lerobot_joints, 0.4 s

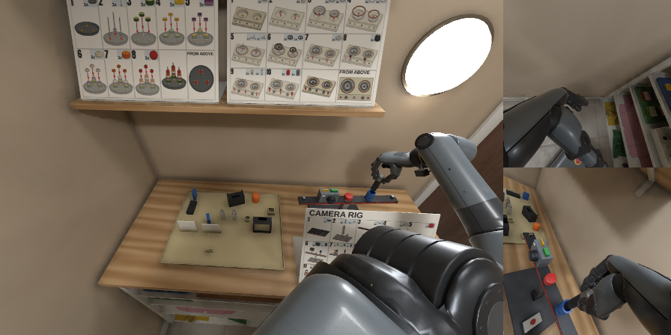R joints -45 45 59 97 81 -69 -35, 192 -736 1160, 0 -6 -100, 98 -18 1, 11, tips 17 32 123, 25 58 125, 6 61 124, -13 42 56. L joints -27 6 9 74 61 -34 19, 245 303 725, 26 -76 -60, -49 -64 59, 96, tips 17 13 122, 29 -106 123, 6 -107 125, -18 -107 121. Torso joints 895. Base. Head -40 42. Camera 114 -54 1657, 57 -48 -67, -64 -77 0
{"right_j1.pos": -44.6, "right_j2.pos": 45.2, "right_j3.pos": 59.3, "right_j4.pos": 96.6, "right_j5.pos": 81.3, "right_j6.pos": -68.6, "right_j7.pos": -35.4, "right_grip.pos": 12, "right_thumb_x.pos": 16.9, "right_thumb_y.pos": 31.8, "right_thumb_z.pos": 123.4, "right_index_x.pos": 24.5, "right_index_y.pos": 58.3, "right_index_z.pos": 124.7, "right_middle_x.pos": 5.6, "right_middle_y.pos": 61.1, "right_middle_z.pos": 124.5, "right_ring_x.pos": -13.5, "right_ring_y.pos": 42.0, "right_ring_z.pos": 56.4, "left_j1.pos": -27.4, "left_j2.pos": 6.3, "left_j3.pos": 9.5, "left_j4.pos": 73.5, "left_j5.pos": 61.3, "left_j6.pos": -34.5, "left_j7.pos": 19.1, "left_grip.pos": 100, "left_thumb_x.pos": 16.9, "left_thumb_y.pos": 12.7, "left_thumb_z.pos": 121.9, "left_index_x.pos": 29.1, "left_index_y.pos": -106.0, "left_index_z.pos": 123.5, "left_middle_x.pos": 5.6, "left_middle_y.pos": -106.9, "left_middle_z.pos": 124.6, "left_ring_x.pos": -18.0, "left_ring_y.pos": -107.0, "left_ring_z.pos": 121.0, "t1.pos": 894.9, "forward.pos": 0.0, "left.pos": 0.0, "turn_left.pos": 0.0, "pan.pos": -39.9, "tilt.pos": 41.9}

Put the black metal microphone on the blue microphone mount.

{"right_j1.pos": -44.3, "right_j2.pos": 45.8, "right_j3.pos": 59.2, "right_j4.pos": 95.0, "right_j5.pos": 82.7, "right_j6.pos": -69.7, "right_j7.pos": -36.4, "right_grip.pos": 0, "right_thumb_x.pos": 17.8, "right_thumb_y.pos": 41.6, "right_thumb_z.pos": 120.6, "right_index_x.pos": 24.5, "right_index_y.pos": 52.5, "right_index_z.pos": 122.8, "right_middle_x.pos": 5.6, "right_middle_y.pos": 55.9, "right_middle_z.pos": 122.3, "right_ring_x.pos": -13.3, "right_ring_y.pos": 42.0, "right_ring_z.pos": 56.4, "left_j1.pos": -27.5, "left_j2.pos": 6.3, "left_j3.pos": 9.5, "left_j4.pos": 73.6, "left_j5.pos": 61.2, "left_j6.pos": -34.5, "left_j7.pos": 19.1, "left_grip.pos": 100, "left_thumb_x.pos": 16.9, "left_thumb_y.pos": 12.7, "left_thumb_z.pos": 121.9, "left_index_x.pos": 29.1, "left_index_y.pos": -106.0, "left_index_z.pos": 123.5, "left_middle_x.pos": 5.6, "left_middle_y.pos": -106.9, "left_middle_z.pos": 124.6, "left_ring_x.pos": -18.0, "left_ring_y.pos": -107.0, "left_ring_z.pos": 121.0, "t1.pos": 894.9, "forward.pos": 0.0, "left.pos": 0.0, "turn_left.pos": 0.0, "pan.pos": -39.9, "tilt.pos": 41.9}
